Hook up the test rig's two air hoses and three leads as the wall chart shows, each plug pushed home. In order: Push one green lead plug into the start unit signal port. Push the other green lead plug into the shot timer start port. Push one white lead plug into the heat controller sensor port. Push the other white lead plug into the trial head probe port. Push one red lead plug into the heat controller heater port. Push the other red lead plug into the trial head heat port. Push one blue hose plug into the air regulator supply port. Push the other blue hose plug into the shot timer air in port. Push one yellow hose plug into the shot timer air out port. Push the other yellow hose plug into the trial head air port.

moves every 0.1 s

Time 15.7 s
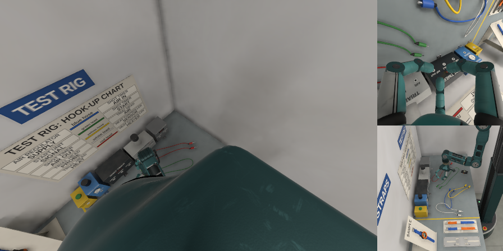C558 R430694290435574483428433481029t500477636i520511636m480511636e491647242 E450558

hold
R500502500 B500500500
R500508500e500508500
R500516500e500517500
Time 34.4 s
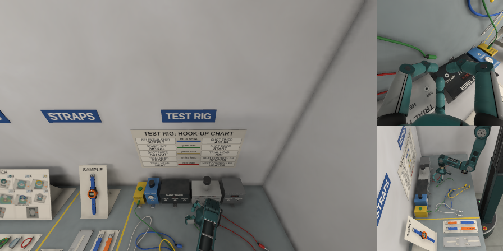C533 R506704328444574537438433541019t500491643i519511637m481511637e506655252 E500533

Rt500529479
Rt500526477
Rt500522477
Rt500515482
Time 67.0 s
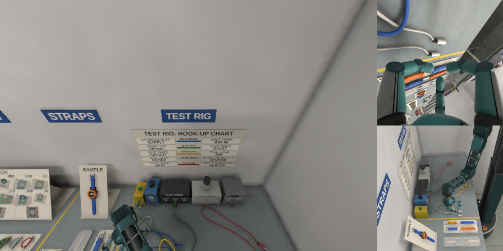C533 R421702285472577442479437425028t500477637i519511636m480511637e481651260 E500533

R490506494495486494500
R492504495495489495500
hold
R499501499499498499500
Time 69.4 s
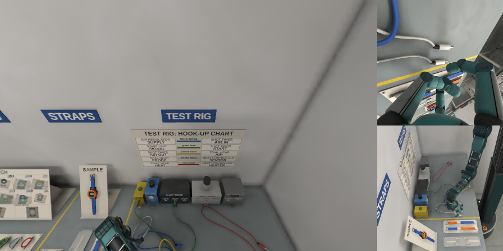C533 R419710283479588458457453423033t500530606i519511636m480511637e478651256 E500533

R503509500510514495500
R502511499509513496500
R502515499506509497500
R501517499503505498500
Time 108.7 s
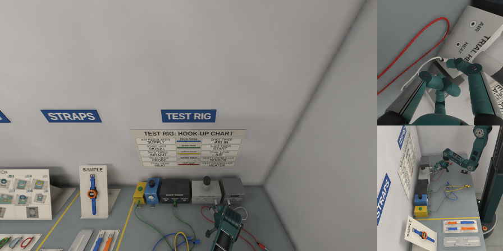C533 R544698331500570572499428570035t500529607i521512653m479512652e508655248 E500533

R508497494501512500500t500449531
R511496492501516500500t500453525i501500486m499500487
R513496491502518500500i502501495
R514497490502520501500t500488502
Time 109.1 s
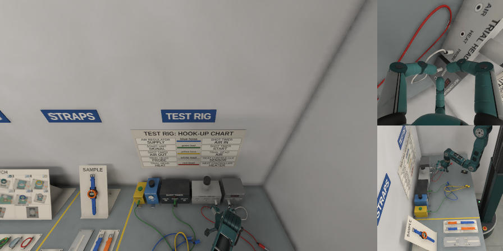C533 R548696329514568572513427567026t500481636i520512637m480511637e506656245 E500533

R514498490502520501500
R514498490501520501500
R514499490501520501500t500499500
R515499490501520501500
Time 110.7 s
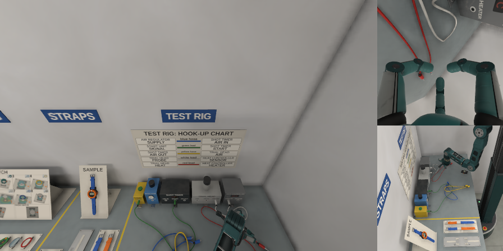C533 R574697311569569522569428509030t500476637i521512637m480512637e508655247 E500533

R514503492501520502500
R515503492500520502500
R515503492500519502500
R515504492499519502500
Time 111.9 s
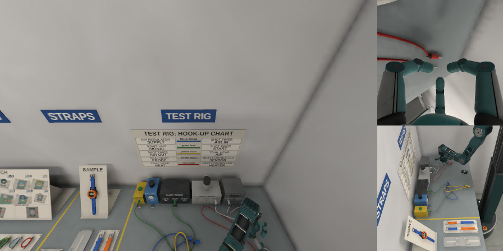C533 R591703301557574464561433459030t500476637i521512637m480512637e525649265 E500533

R501501499499502501500
hold
hold
Rt500503506
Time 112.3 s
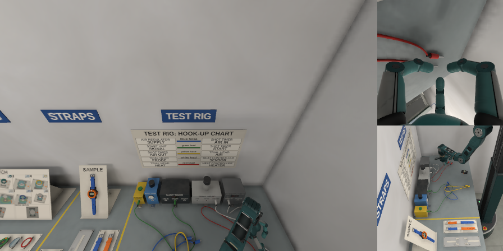C533 R591704300555574462561433458030t500476637i521512637m480512637e526648266 E500533

Rt500512510
Rt500519501
Rt500528487
Rt500529479
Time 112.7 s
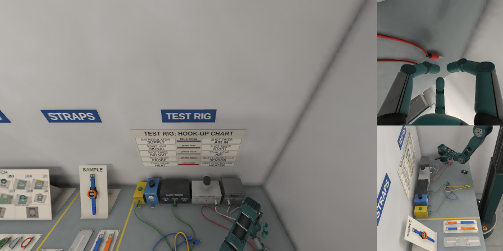C533 R591704300555574462561433458018t500496639i521512637m480512637e526648266 E500533

Rt500526477
Rt500522477
Rt500515482
hold
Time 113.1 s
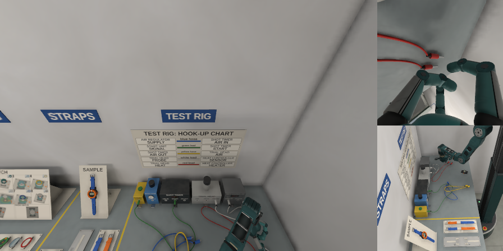C533 R591704300555574462561433458032t500526611i521512637m480512637e526648266 E500533

hold
R500503500502496504500
R501507499504491509500
R501510498505488511500
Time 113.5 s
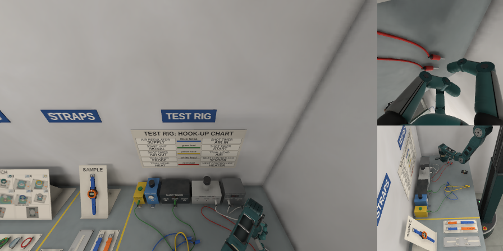C533 R591705301554577466565436459034t500529607i521512637m480512637e527648265 E500533

R501511499505487512500
R501512499505487512500
R502511500506487512500
R501511499506487513500
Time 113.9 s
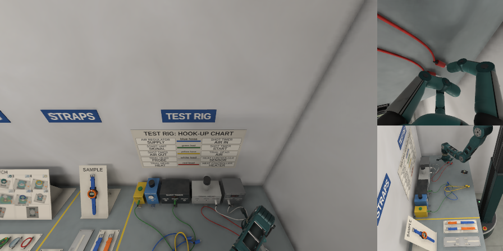C533 R591710301544588483583453470034t500529607i521512637m480512637e530648263 E500533

R501512499505488512500
R501516499503492509500
R501518500502496504500
R500513500501498502500
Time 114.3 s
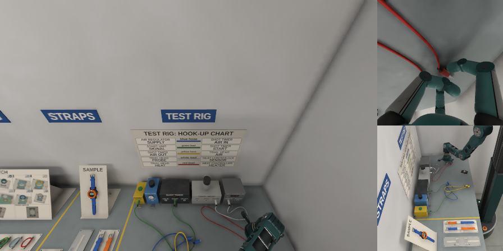C533 R591715301534594492591465478034t500529607i521512637m480512637e535646263 E500533

hold
hold
hold
Ri490494503m510494503
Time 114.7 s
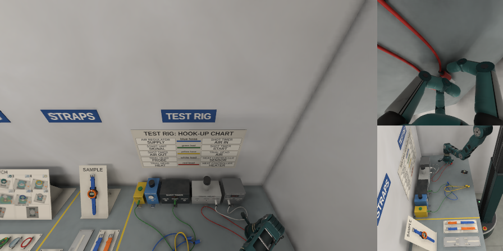C533 R591718301533594493592466479034t500529607i521512637m480512636e536645263 E500533

Ri487492497m513492497
Ri485491493m515491493
Ri483490485m517490485
Ri484491485
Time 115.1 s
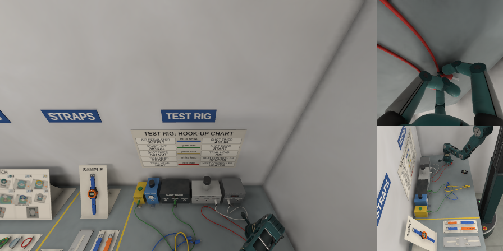C533 R591718301533594493592466479022t500529607i512507636m487508637e536645263 E500533

Ri484491485m516490485
R500500500i484491485m516491485
Rt500500499
Ri484491485
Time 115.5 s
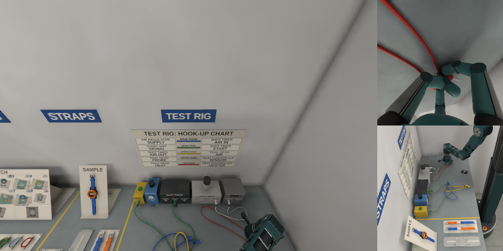C533 R591718301533594493592466479022t500529606i512507635m487507636e536645263 E500533

hold
hold
R500491500498500495500
R500482500497500489500
R499475501497499484500
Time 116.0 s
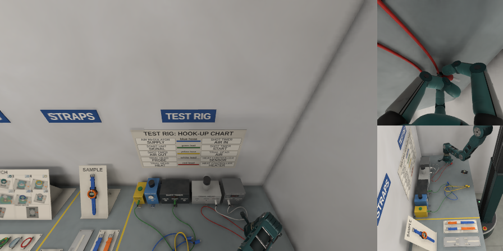C533 R591714301540591491589459480022t500529606i512507635m487507635e532647262 E500533

R498473501498496483500
R497479504499490487500
R497489506500485491500
R497496508501482495500
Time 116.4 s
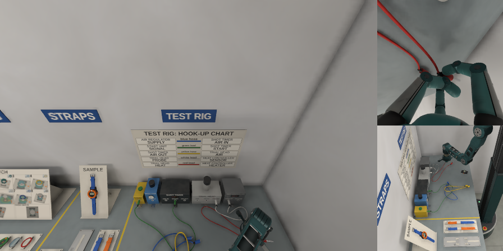C533 R591706302557582496582443491021t500529606i512507635m487507635e524651259 E500533

R496499508502481497500
R495499508502481497500
R494499508501481497500
R494499509501480498500
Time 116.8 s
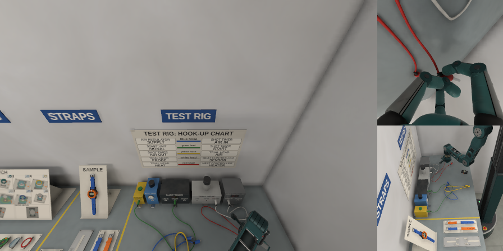C533 R589705306559579514579439512021t500529606i512507635m487507635e520652256 E500533

R495499509501480498500
R496500508500481498500
R496499509500481498500
R496499509500480498500
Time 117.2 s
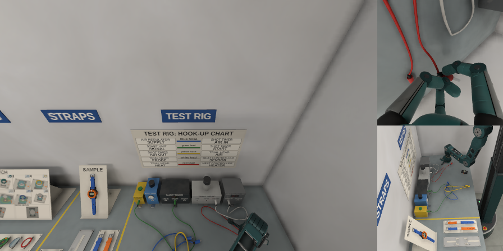C533 R587705310555578530571437532021t500529606i512507635m487507635e519653254 E500533

R495499509500480499500
R495499509500481499500
R495499509500481499500
R496499509500481498500
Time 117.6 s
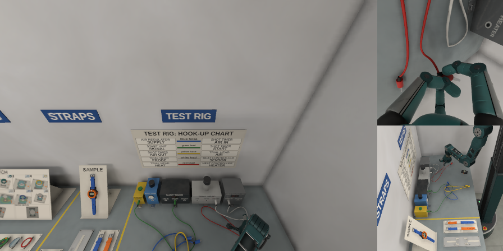C533 R585704314546577545558436550021t500529606i512507635m487507635e519653254 E500533

R496498509500480498500
R496498510499480499500
R496499510499480499500
R496499509499481499500
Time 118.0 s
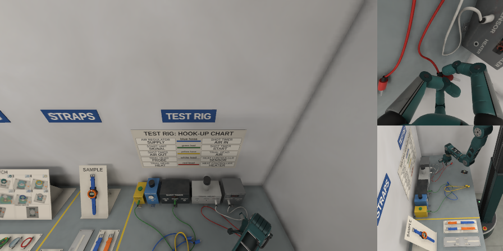C533 R583704319533577555540436565021t500529606i512507635m487507635e521652255 E500533

R496499509499481499500
R497498509499481500500
R496499509499481500500
R496499509498480500500
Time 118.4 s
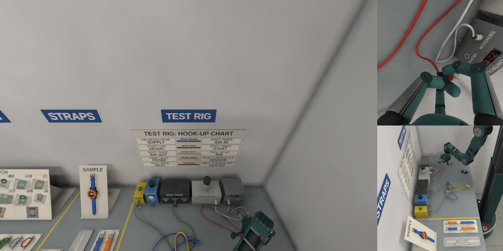C533 R581703322517577561521436574021t500529606i512507635m487507635e524651258 E500533

R496499510498480500500
R498502512495482501500
R498507515492484501500
R499512518488488500500
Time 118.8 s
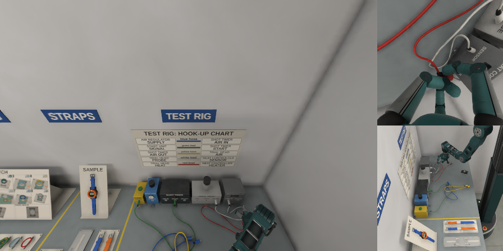C533 R579704327501581558501442581021t500529606i512507635m487507635e530648264 E500533

R499516519485492499500
R500514515486495499500
R500509510490497500500
R500505505494499500500
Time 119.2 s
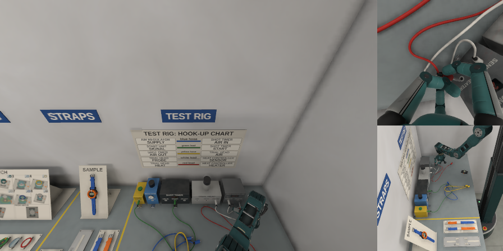C533 R579710333496590543493457590021t500529606i512507635m487507635e536640275 E500533

R499502502
hold
R500500500
hold
hold
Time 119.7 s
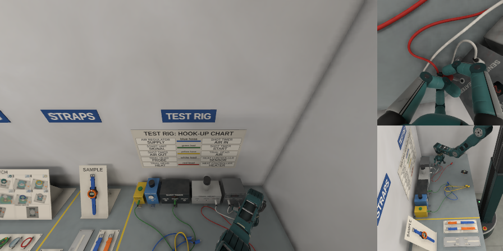C533 R579711333497591541493459591021t500529606i512507635m487507635e536639278 E500533

hold
R500500504
R499501508500501500500
R500501509
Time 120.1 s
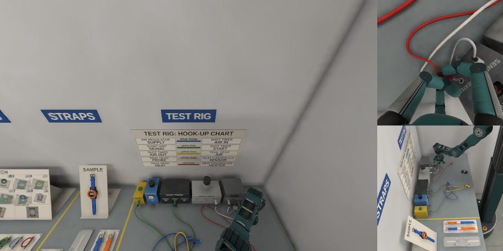C533 R579711336497591541493459591021t500529606i512507635m487507635e537638279 E500533

R501501506500501500500
R501501503
R501500503
R500497503
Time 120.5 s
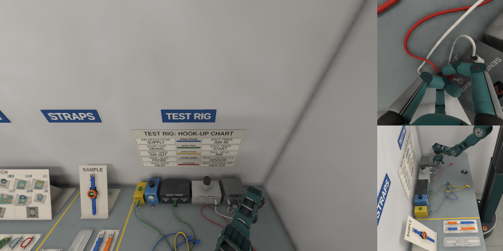C533 R579711337497591541494459591021t500529606i512507635m487507635e538636281 E500533

R500494504
R500493504
R500493504
R500494503
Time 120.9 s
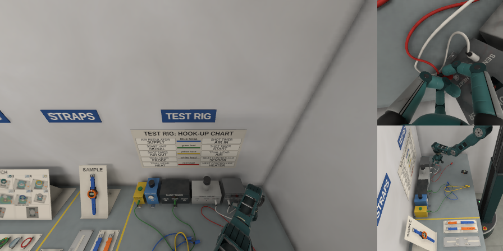C533 R579709338497591540494460591022t500529606i512507634m487507635e538636281 E500533

R500497502
R500498502
hold
hold
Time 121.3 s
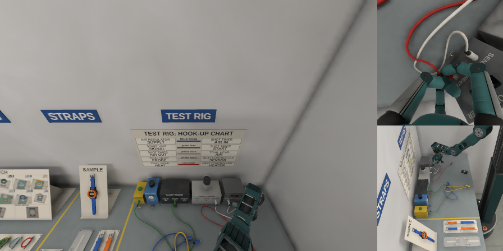C533 R579709339497592540494460591021t500529606i512507634m487507635e538635282 E500533

R501500505
R501500508
R500499511
R499498514
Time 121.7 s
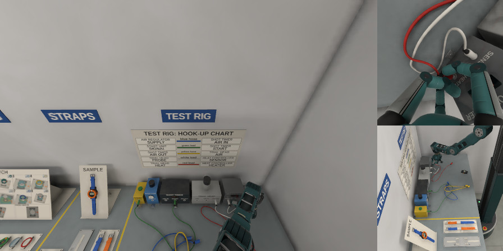C533 R579709341497591540494460591021t500529606i511507634m487507635e539633284 E500533

R500498513
R501496514
R500496514t500500501
R500495515
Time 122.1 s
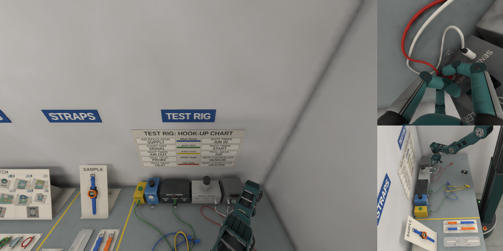C533 R579709343497592540495460592021t500529606i512507634m488507634e540631288 E500533

R501495515502500499500
hold
R501495510503500499500t500500499
R500495509
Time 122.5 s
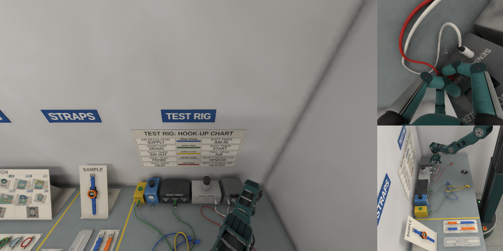C533 R579709344497591541495459591021t500529606i512507634m488507634e540630288 E500533

hold
R500496509502499499500
hold
hold
hold
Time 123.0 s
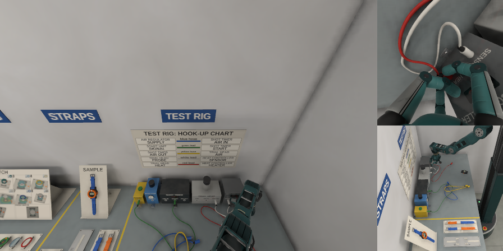C533 R579709344497591542494458591021t500529606i512507634m488507634e540631287 E500533

R500496510504500500500
R500497511507500500500
R501496512507499499500
R501495513505499499500
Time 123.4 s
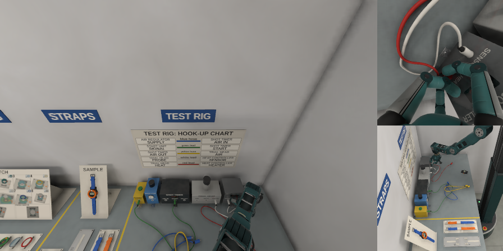C533 R579709345497588547495453588021t500529606i512507634m488507634e539633285 E500533

R501495513
hold
hold
R500496508
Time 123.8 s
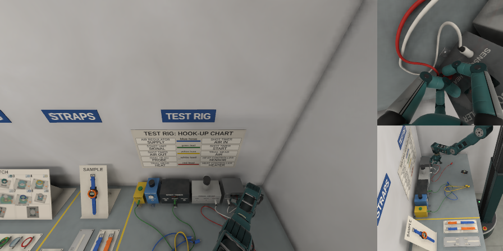C533 R579710345497588548495452588021t500529606i512507633m488507634e539633285 E500533

R500497504
R500498501
R500498499
R500498498
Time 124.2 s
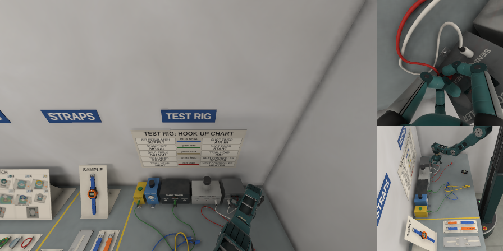C533 R579709344497587549494451587021t500529606i512507634m488507634e538635282 E500533

R500498499501500500500
hold
R500499499
Ri499500500m500500501
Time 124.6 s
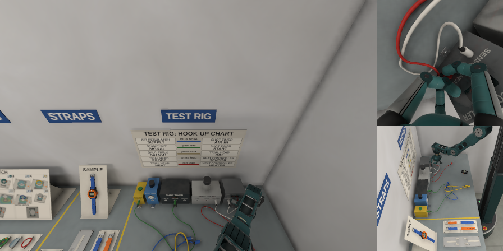C533 R579709344497587549494451587021t500529606i512507634m488507634e538635282 E500533

Rt500500501i518510509m482511509
Ri520511510m480511510
Ri520511509m480511509
Ri500500505m501500505
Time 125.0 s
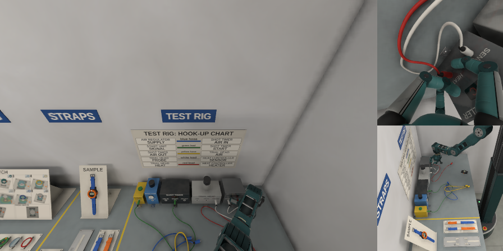C533 R579709344497587549494451587048t500529606i529517644m471517644e538635282 E500533

Ri491495504m510494504
Ri490494504m510494504
Ri494496504m510494503
Ri498499504m504498504
